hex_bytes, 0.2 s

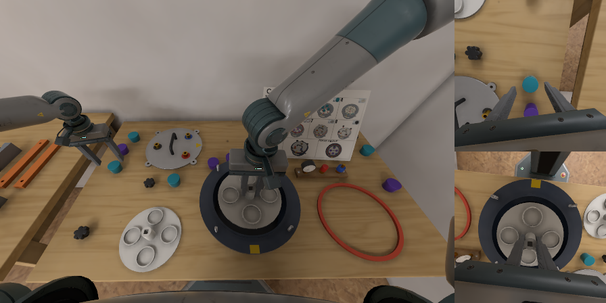R 70 453 236, 0 100 0, -100 0 3, 29. L -479 539 418, 0 100 0, -97 0 -23, 76. Base. Camera 605, 0 76 65, 100 0 0

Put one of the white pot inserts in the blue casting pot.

80C7FD8C17E87E3800FF88007FF878800800800675800800800
